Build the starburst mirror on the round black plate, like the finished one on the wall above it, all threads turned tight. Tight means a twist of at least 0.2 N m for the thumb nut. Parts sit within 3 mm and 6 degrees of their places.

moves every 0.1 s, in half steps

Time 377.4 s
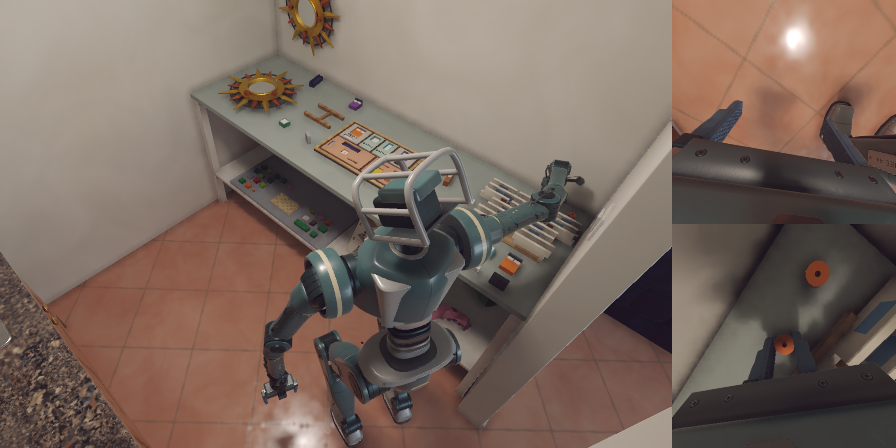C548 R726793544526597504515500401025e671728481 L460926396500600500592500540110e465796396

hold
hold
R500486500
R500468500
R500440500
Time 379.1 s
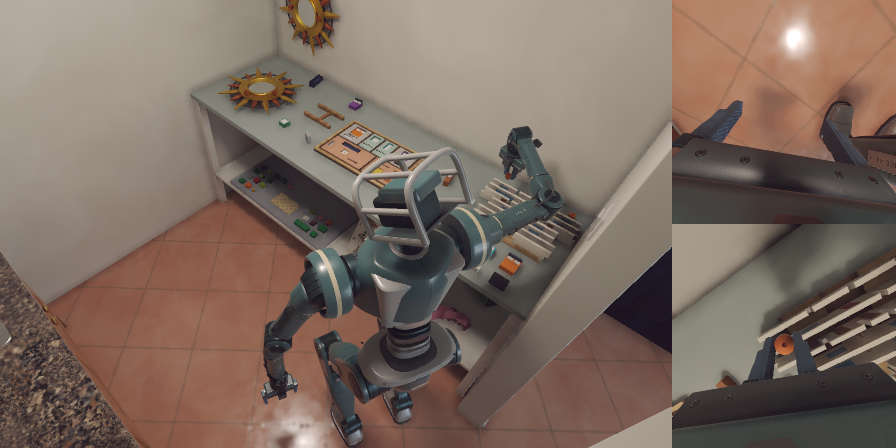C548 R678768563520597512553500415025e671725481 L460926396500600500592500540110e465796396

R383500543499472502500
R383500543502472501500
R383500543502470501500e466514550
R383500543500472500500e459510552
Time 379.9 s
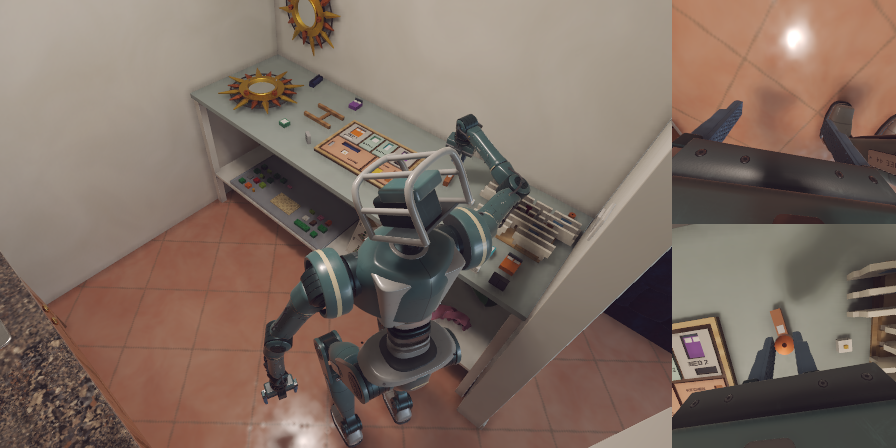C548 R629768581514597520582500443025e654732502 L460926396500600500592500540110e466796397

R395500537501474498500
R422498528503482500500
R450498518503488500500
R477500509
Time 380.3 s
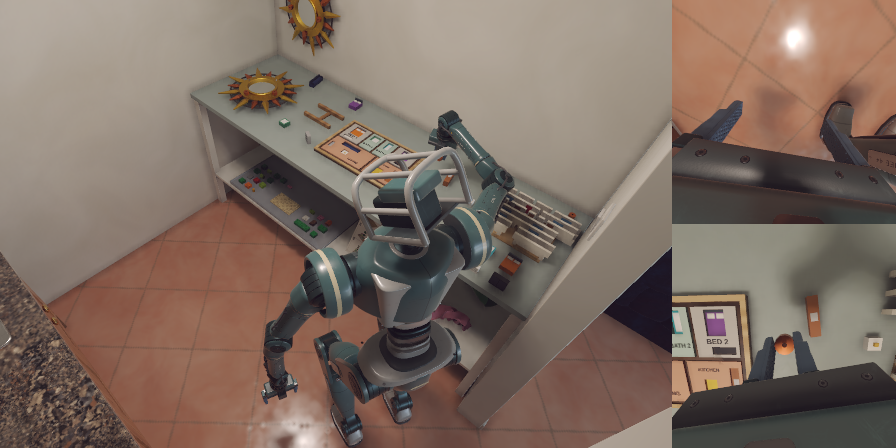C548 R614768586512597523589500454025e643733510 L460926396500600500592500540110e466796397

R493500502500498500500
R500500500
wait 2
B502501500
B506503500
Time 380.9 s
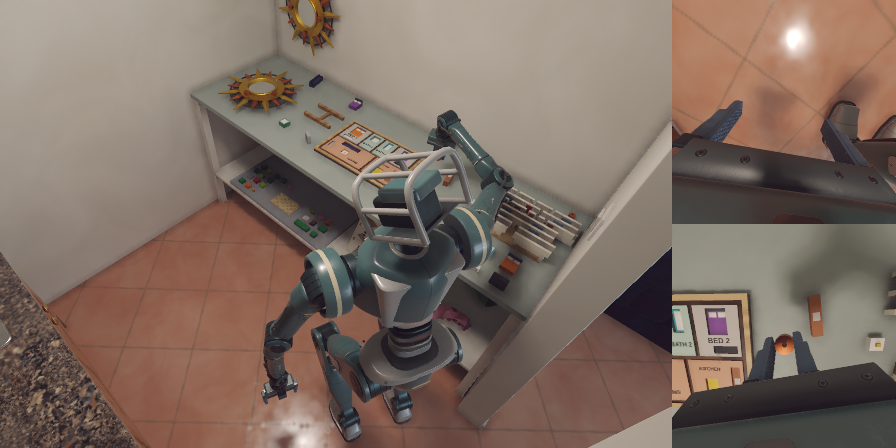C548 R614768587512597523589500454025e642733511 L460926396500600500592500540110e465796397

B511505500
B516507500
B521509500
B525511500
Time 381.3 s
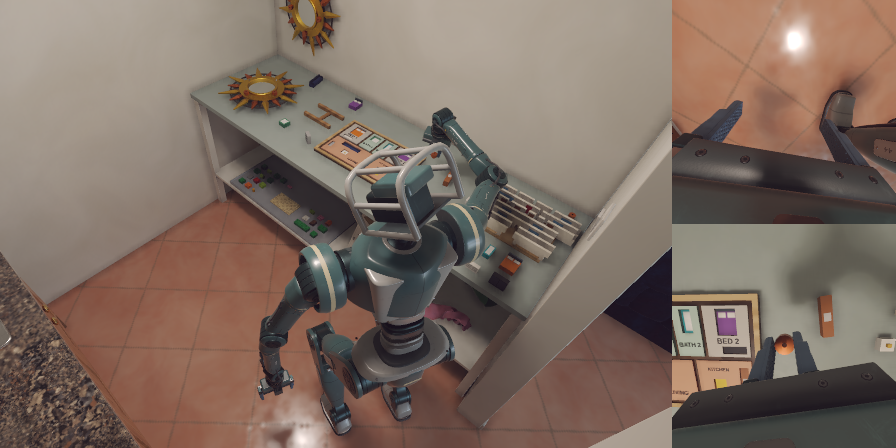C548 R609768591512597523589500454025e638733515 L455926401500600500592500540110e460796401

B529513500
B533515500
B538517500
B541518500
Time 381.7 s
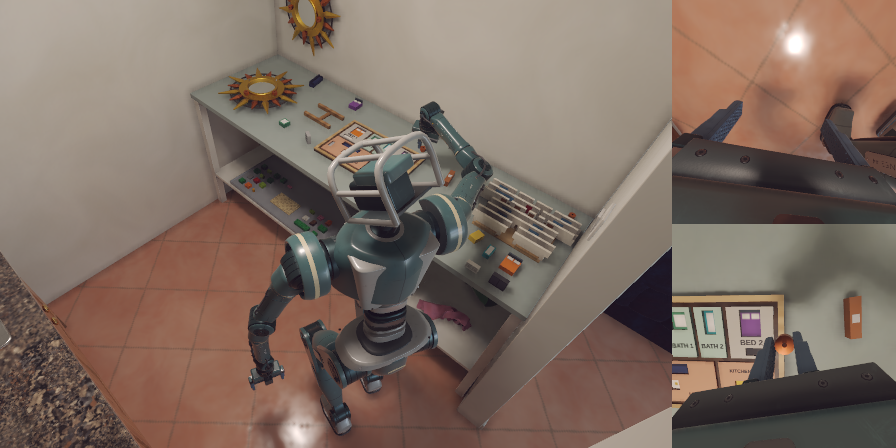C548 R598768601512597523589500454025e627733525 L444926411500600500592500540110e449796411

B545520500
B548522501
B552523501
B555524500
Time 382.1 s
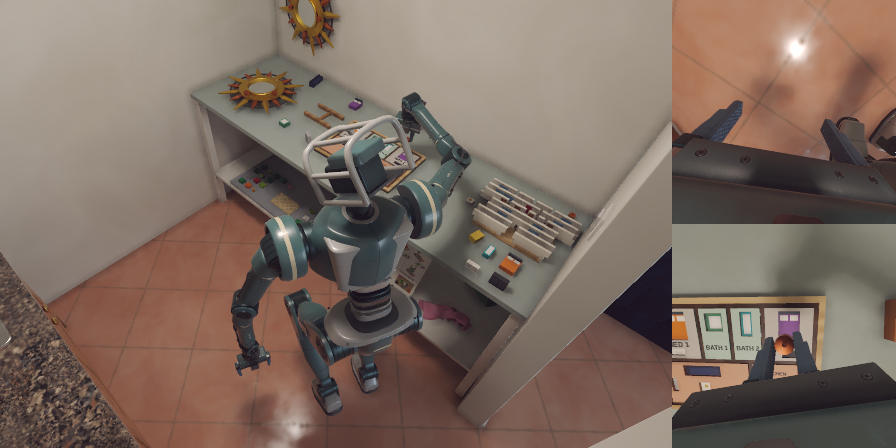C548 R581768616512597523589500454025e610733540 L428926426500600500591500540110e433796426

B558526500
B560527500
B563528500
B565529500
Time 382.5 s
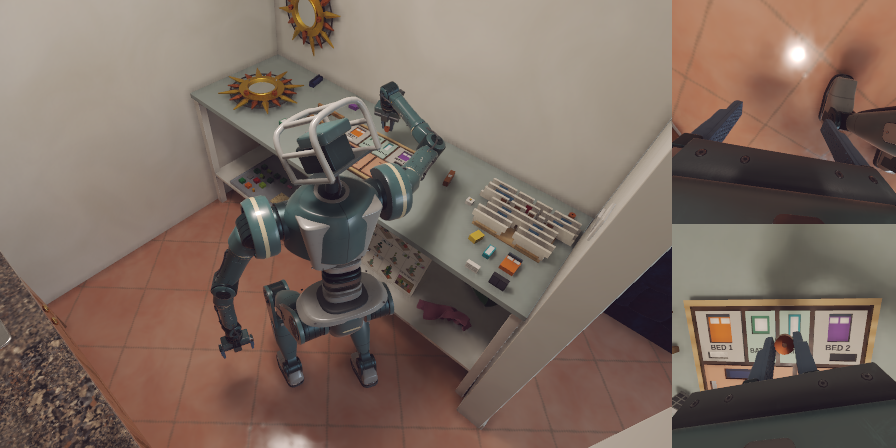C548 R561768635512597523589500454025e590733559 L407926444500600500592500540110e413796445

B567530500
B568530501
B569531501
B570531500
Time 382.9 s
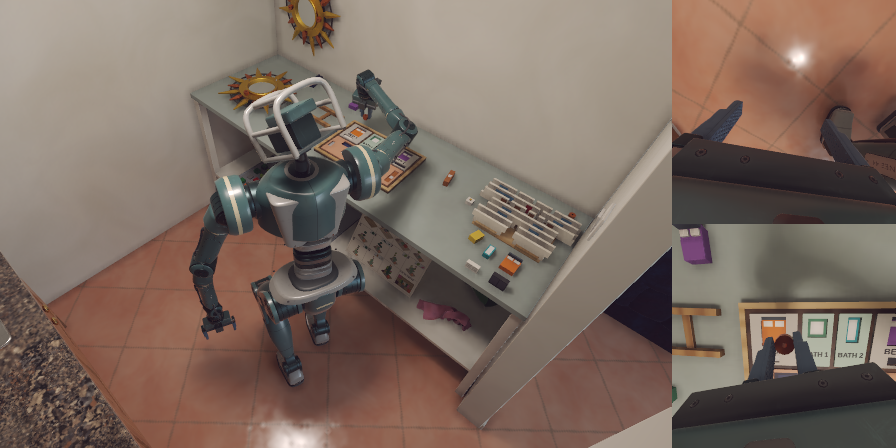C548 R538768656512597523589500454025e567733580 L384926465500600500591500540110e390796466

B571531500
B571532500
B571532500
B570532500
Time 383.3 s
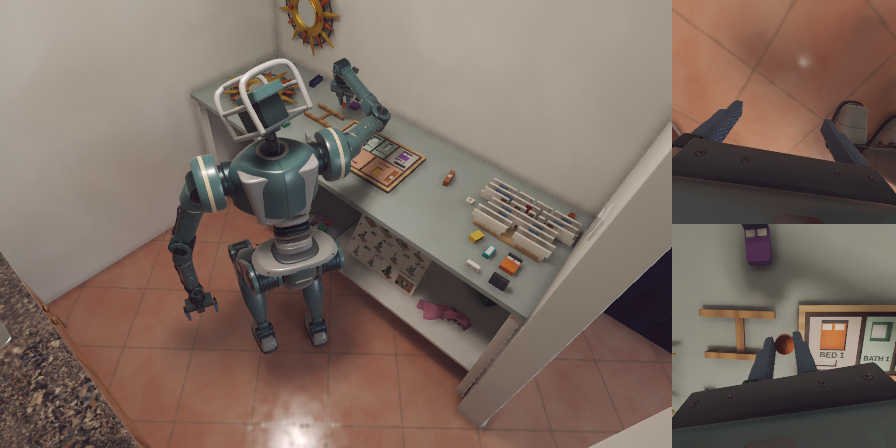C548 R514768678512597523589500454025e543733602 L360926487500600500591500540110e366796488

B570531500
B569531501
B568530501
B566529500
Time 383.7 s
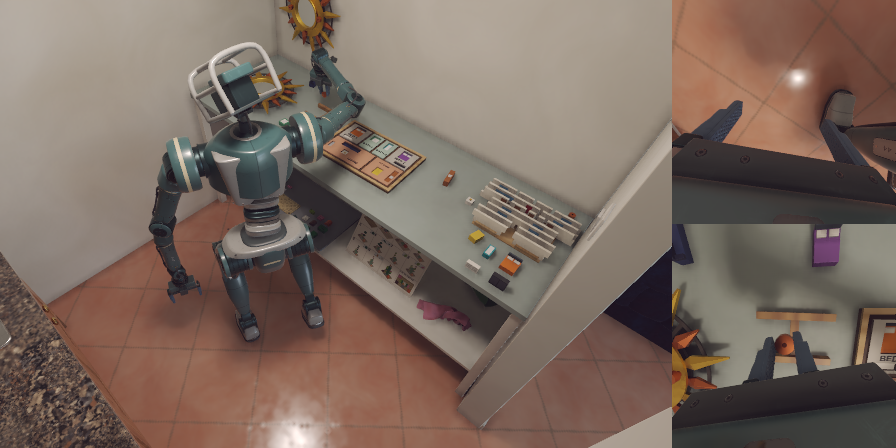C548 R490768699512597523589500454025e519733623 L337926508500600500591500541110e342796509

B564529500
B562528500
B560527500
B558525500
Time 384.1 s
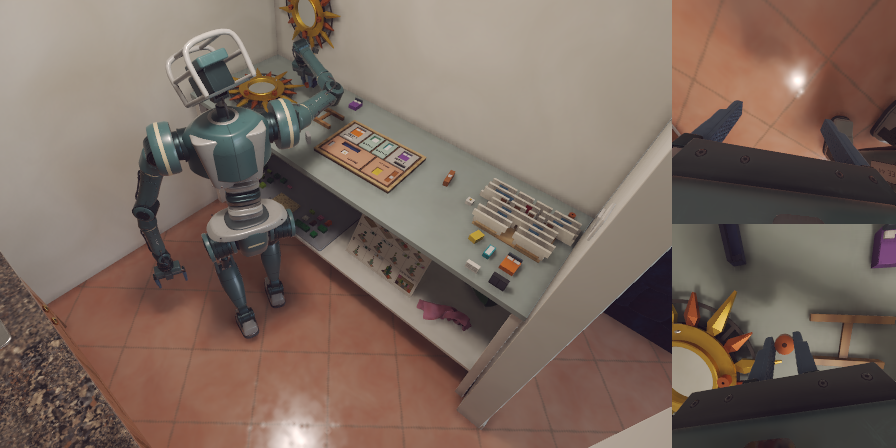C548 R468768719512597523589500454025e497733643 L315926528500600500591500541110e321796528

B555524500
B551523500
B548522500
B544520501
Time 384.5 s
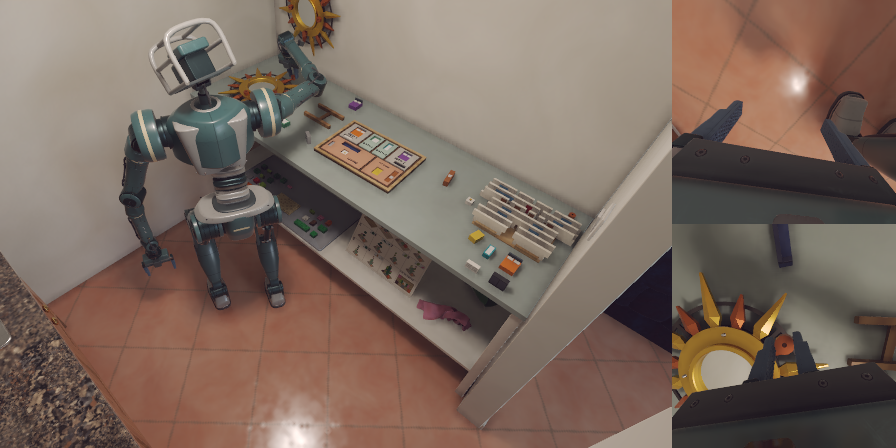C548 R451768735512597523589500454025e480733659 L297926544500600500591500541110e303796544

B541518501
B537516500
B533515500
B528513500
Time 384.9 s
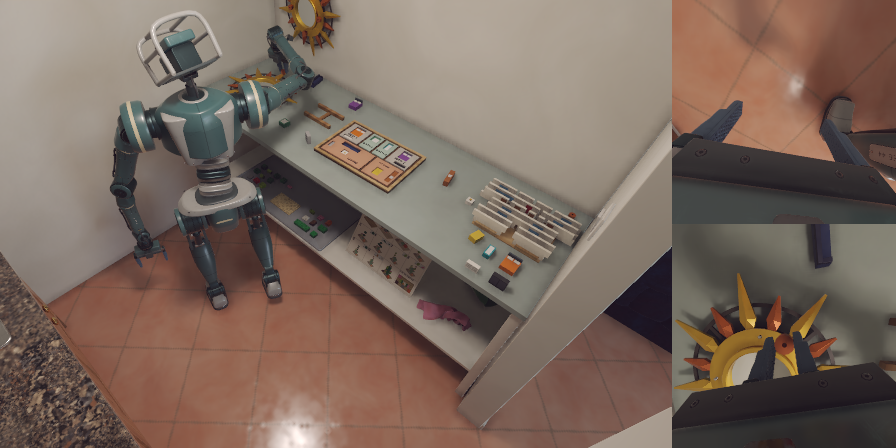C548 R437769747512597523589500454025e467733671 L285926556500600500591500541110e290796556

B524511500
B520508500
B515506500
B510505500
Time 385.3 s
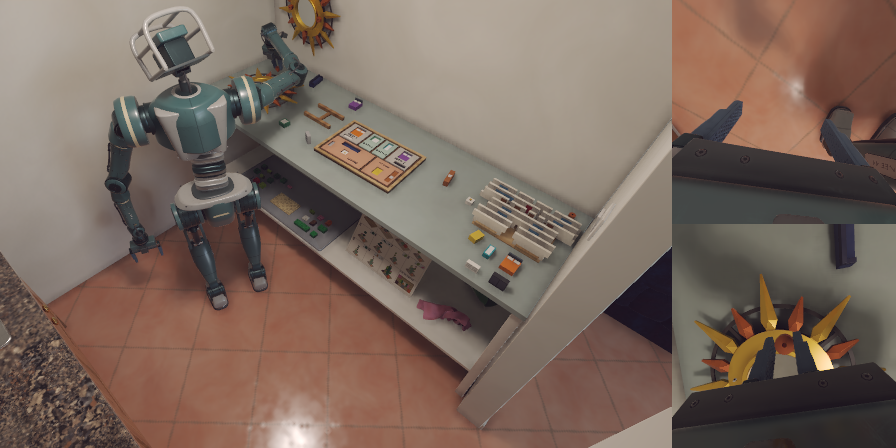C548 R430769753512597523589500454025e460733677 L278926562500600500591500541110e283796562

B506503500
hold
hold
hold
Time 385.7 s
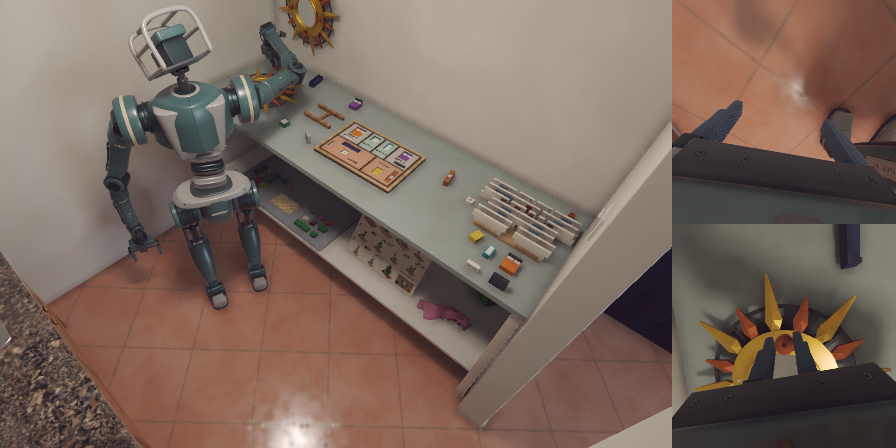C548 R429769754512597523589500454025e458733678 L276926563500600500591500541110e282796564

hold
hold
hold
R495508496
R492520494
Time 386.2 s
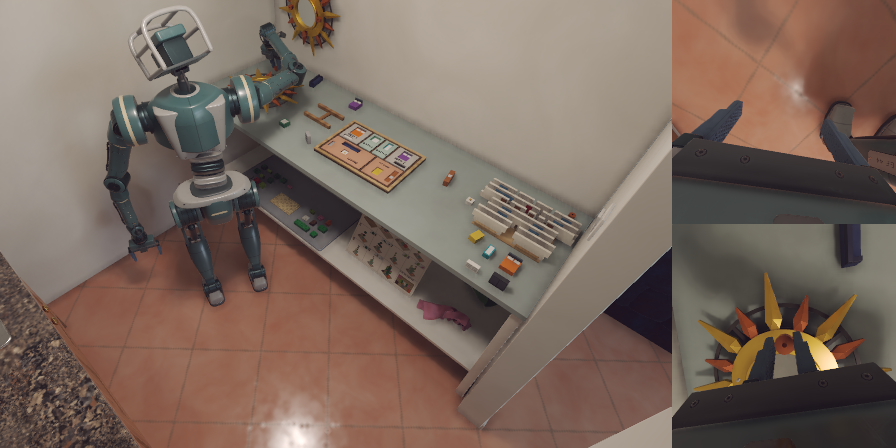C548 R429770754512597523589500455025e458733678 L276926563500600500591500541110e282796563

R492538494
R494552495
R497548497
R498532499
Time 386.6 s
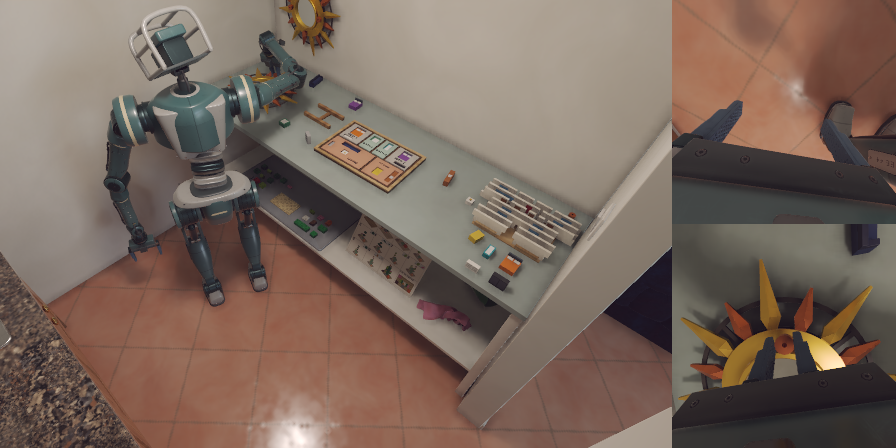C548 R427779753512597523589500455025e459737677 L276926563500600500591500541110e282796564

R500514500
hold
hold
R500500500
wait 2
R500502500
hold
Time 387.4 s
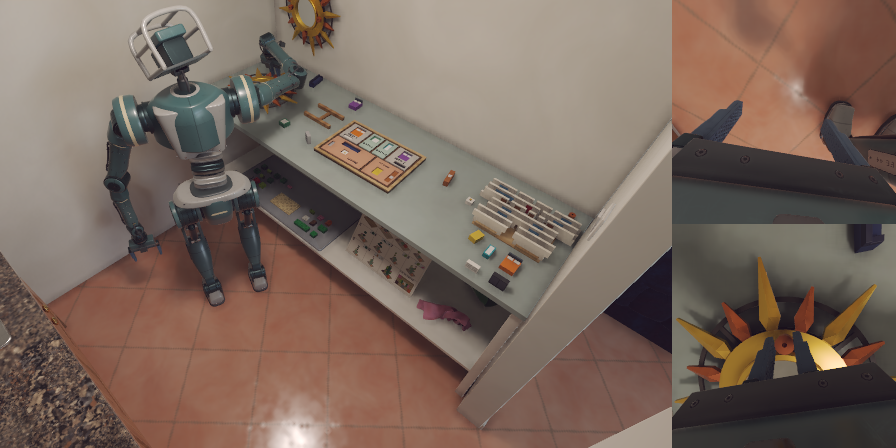C548 R428780753512597523589500454025e459737677 L276926563500600500591500541110e282796564

R500502500
R500502500
R500504500
hold
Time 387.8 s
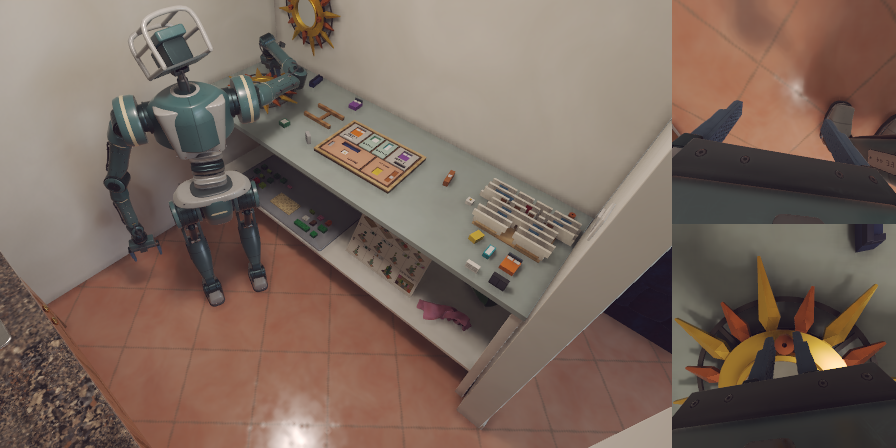C548 R428781753512597523589500455025e459738677 L276926563500600500591500541110e282796564

R500502500
hold
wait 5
R500500500500500500510
R501500498500500500508
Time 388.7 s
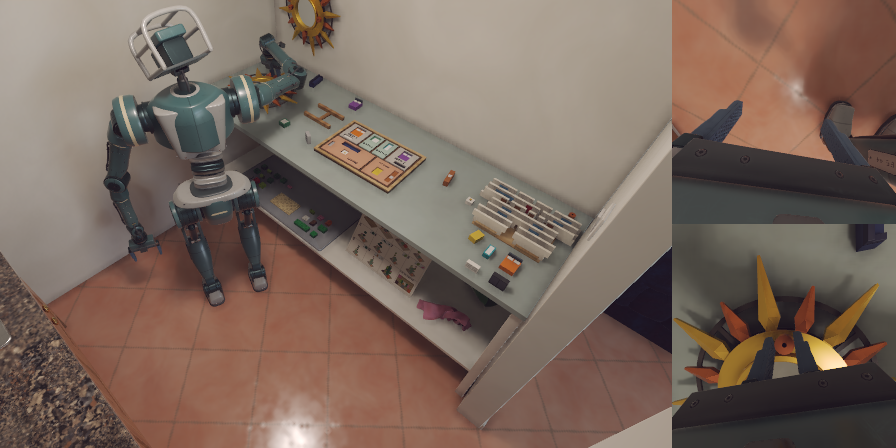C548 R428781753512597523589500455031e459738677 L276926563500600500591500541110e282796564

hold
R500500500
R499500502498498499500
R498500499493486499500
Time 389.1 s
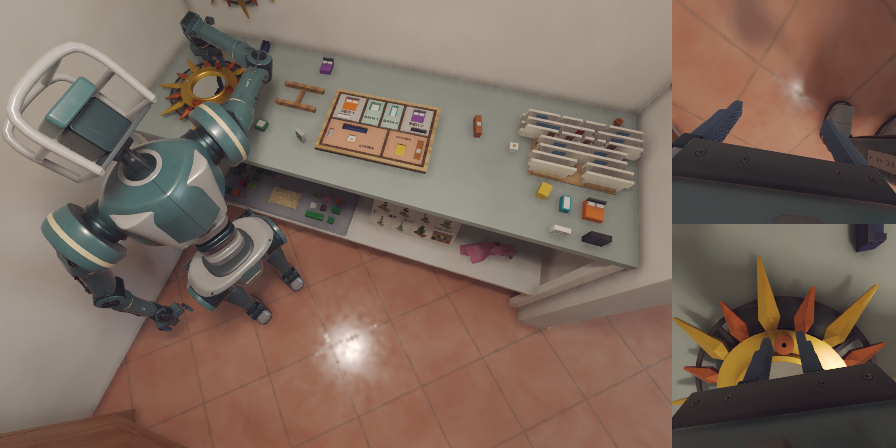C566 R370733537503597525600499493033e428690479 L302878304500600500569500572110e307749306

R501500497484472495500
R500500496474452493500
R500500496468438494500
R500498496471444497500
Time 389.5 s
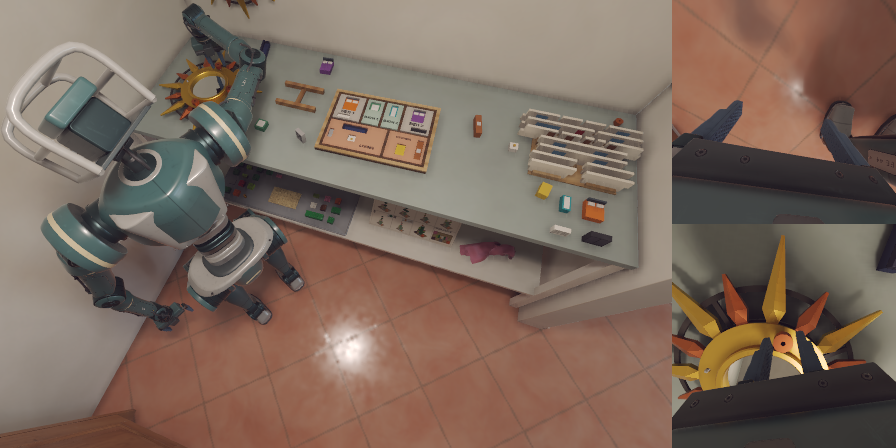C566 R370733536501600506596498529033e423688480 L302879304500600500569500572110e307749306

R500500496481462499481
R499500498491482500500
hold
hold
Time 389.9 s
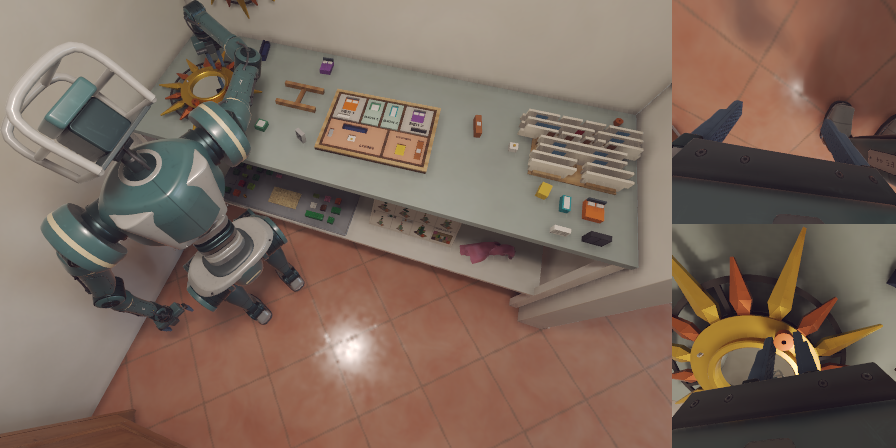C566 R370733536500600500592500540025e419688480 L302879304500600500569500572110e307749306

hold
hold
R501500502500524500500
R501500502500552500500
R501500502500582500500
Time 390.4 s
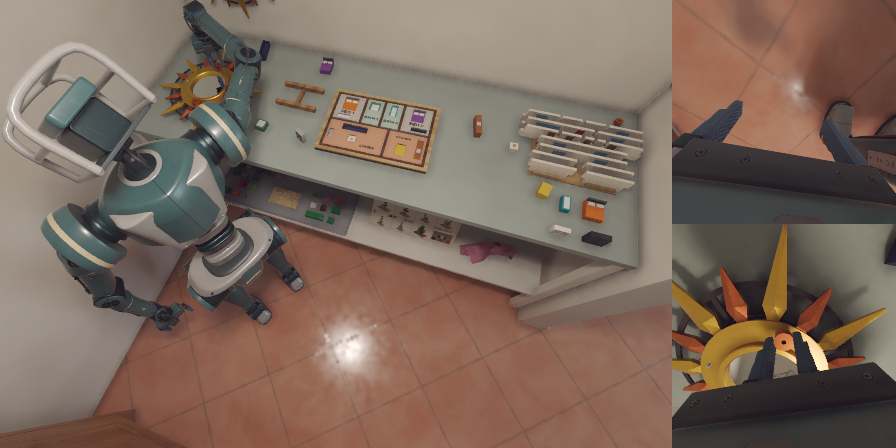C566 R370733536500600500598500518025e419688480 L302879304500600500569500572110e307749306

R501500502500606500500
R501500502500618500500
R501500502500622500500
R501500502500622500500
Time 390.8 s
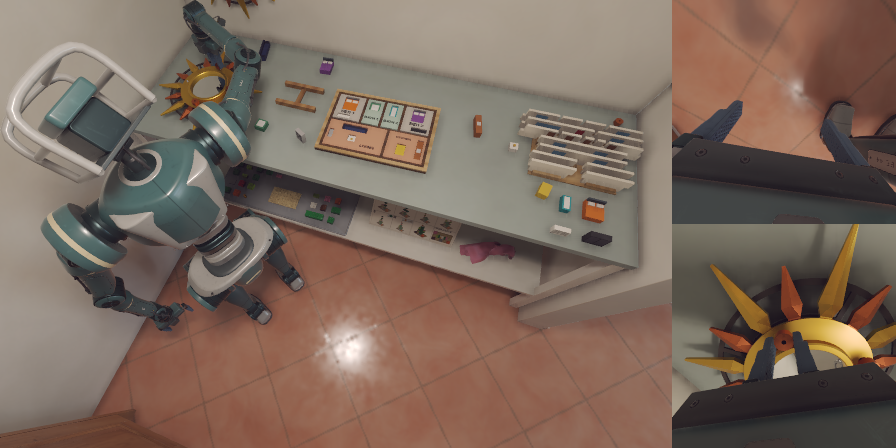C566 R369733536500600500579500439025e418688480 L302879304500600500569500572110e307749306

R501500502500622500500
R501500502498622501500
R501500502498620501500
R501500502500620500500
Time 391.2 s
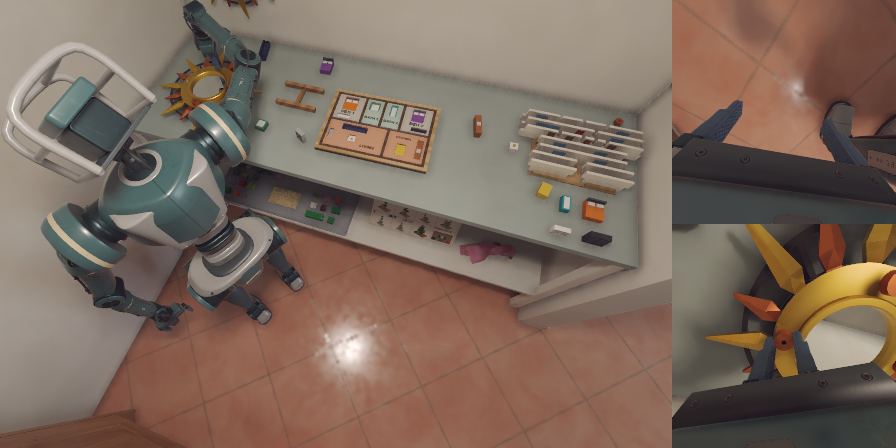C566 R369733536500600500505500400025e418689480 L302879304500600500569500572110e307749306

R501500502500620500500
R501500502500620500500
R501500502498618501500
R501500502498618501500
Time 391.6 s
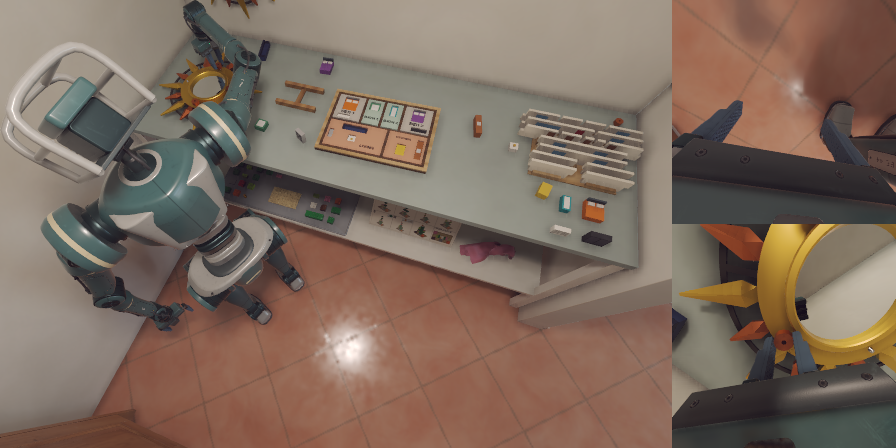C566 R369733536500600500428500431025e418690480 L302879304500600500569500572110e307749306

R501500502498620501500e496510497
R501500502500620500500
R501500502500620500500
R501500502501620502500
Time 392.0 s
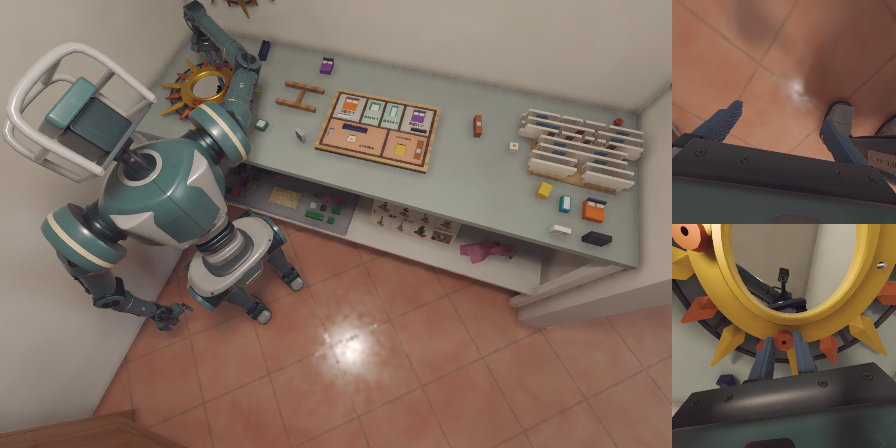C566 R370733536500600500400500510025e417692480 L302879304500600500569500572110e307749306

R501500502501620502500
R501500502499620503500
R501500502499620503500
R501500502500620500500e494512497
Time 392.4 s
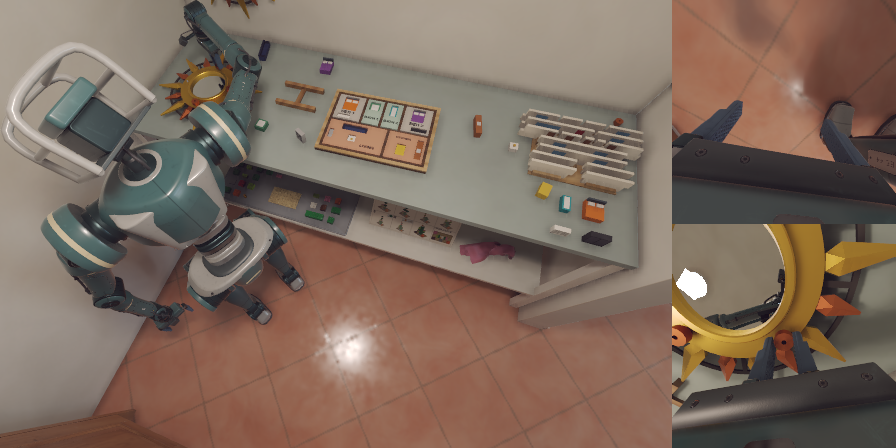C566 R370733536500600500443500582025e417694479 L302879304500600500569500572110e307749306

R501500502500620500500
R501500502500618500500
R501500502500614500500
R501500502501596502500
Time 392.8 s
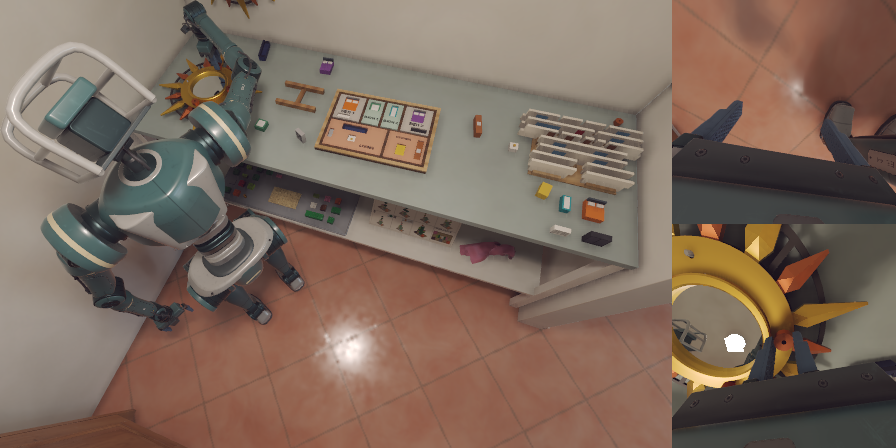C566 R370733536501600500521500598025e415696479 L302879304500600500569500572110e307749306

R501500502499572503510
R501500502498540501508
R501500502500514500500
hold
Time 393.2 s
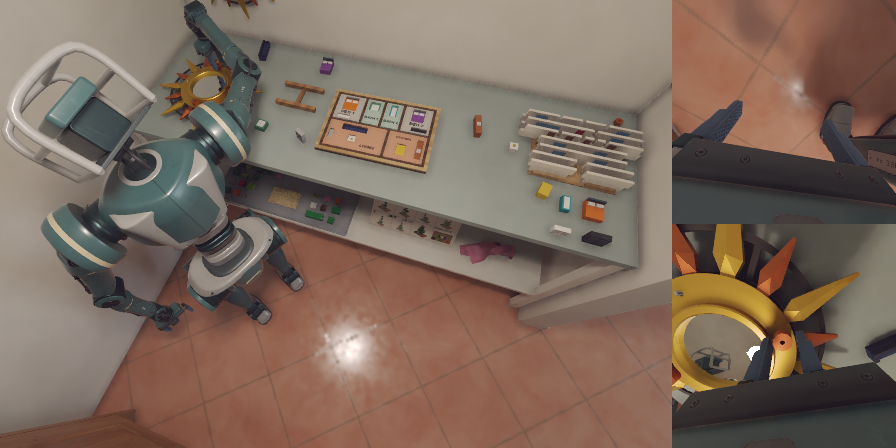C566 R370733536500600500545500589033e415696479 L302879304500600500569500572110e307749306

R499500498500494500500
R500500500500476500500
R500500500500452500500
R500500500500420500500
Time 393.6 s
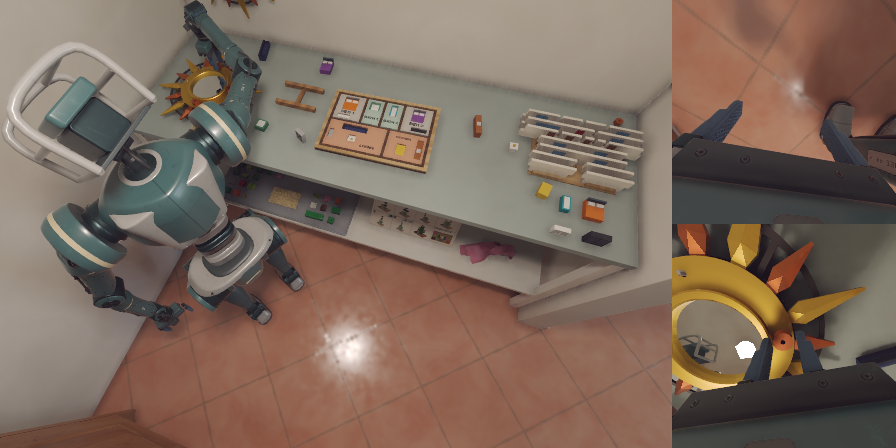C566 R370733536500600500522500598033e415696479 L302878304500600500569500572110e307749306

R498500501500396500500
R498500501502386499500
R500500500502384499500
R500498500500384500500
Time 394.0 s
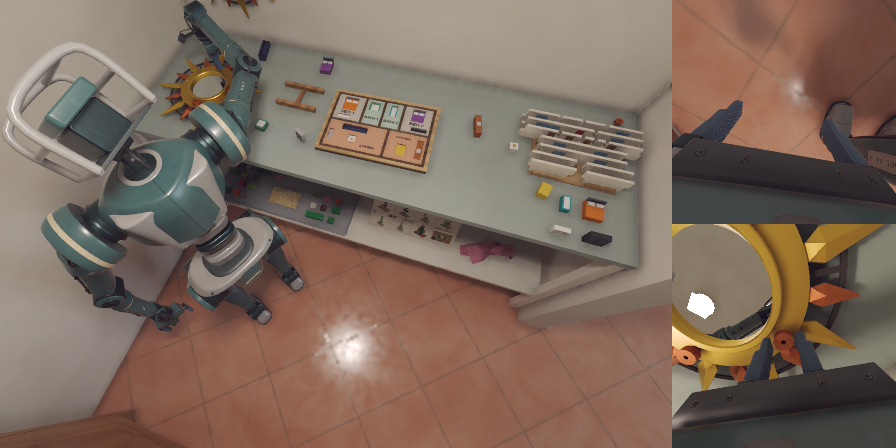C566 R370733536500600500444500583033e416694479 L302879304500600500569500572110e307749306

R500500500500384500500
R500500500501384502500
R499500498500382500500
R500498500502382499500
